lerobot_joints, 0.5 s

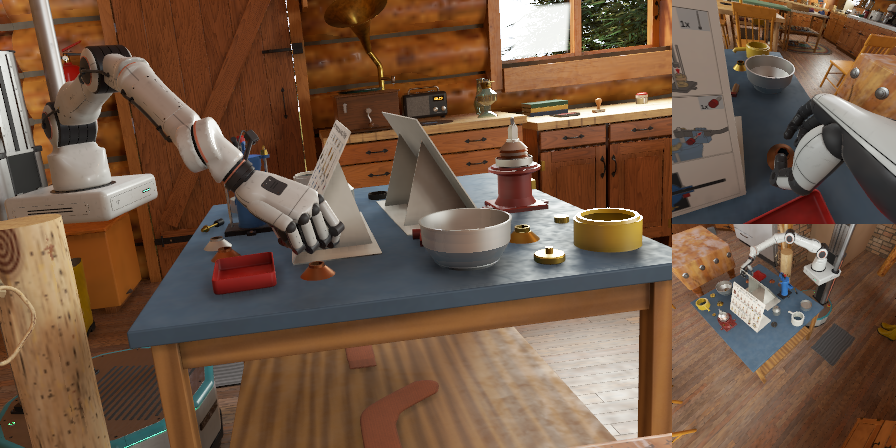R joints 40 65 54 37 48 -56, 779 -388 783, 13 39 -91, 94 -35 -1, 18, tips 24 39 155, 24 94 157, 9 62 105, -14 57 94, -30 56 84. Torso joints 478. Base. Camera 1031 -1477 1097, -18 96 -23, 98 16 -11
{"j1.pos": 39.7, "j2.pos": 65.2, "j3.pos": 53.7, "j4.pos": 37.4, "j5.pos": 47.7, "j6.pos": -56.2, "grip.pos": 13, "thumb_x.pos": 23.8, "thumb_y.pos": 39.0, "thumb_z.pos": 155.0, "index_x.pos": 24.0, "index_y.pos": 94.0, "index_z.pos": 156.9, "middle_x.pos": 9.1, "middle_y.pos": 61.6, "middle_z.pos": 105.2, "ring_x.pos": -13.7, "ring_y.pos": 57.2, "ring_z.pos": 94.1, "little_x.pos": -29.9, "little_y.pos": 55.6, "little_z.pos": 84.3, "t1.pos": 477.9, "forward.pos": 0.0, "left.pos": 0.0, "turn_left.pos": 0.0}

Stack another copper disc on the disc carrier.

{"j1.pos": 39.9, "j2.pos": 67.8, "j3.pos": 50.9, "j4.pos": 37.6, "j5.pos": 47.5, "j6.pos": -56.5, "grip.pos": 13, "thumb_x.pos": 23.7, "thumb_y.pos": 38.8, "thumb_z.pos": 155.0, "index_x.pos": 23.8, "index_y.pos": 94.0, "index_z.pos": 156.8, "middle_x.pos": 9.0, "middle_y.pos": 61.6, "middle_z.pos": 105.4, "ring_x.pos": -13.7, "ring_y.pos": 57.3, "ring_z.pos": 94.0, "little_x.pos": -29.6, "little_y.pos": 55.5, "little_z.pos": 84.4, "t1.pos": 478.0, "forward.pos": 0.2, "left.pos": -0.2, "turn_left.pos": 0.0}
